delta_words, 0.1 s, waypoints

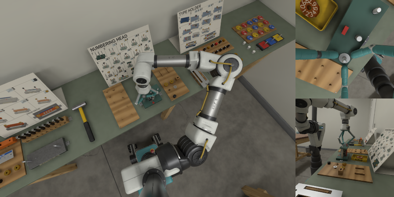R -26 777 304, 0 100 0, 49 0 -87, 30, tips 0 -21 167, 18 11 167, -19 10 167. Camera 868, 0 93 36, 100 0 0

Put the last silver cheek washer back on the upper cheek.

R right 3 up 17 away 1 close 1t500500500i500501500m500500500
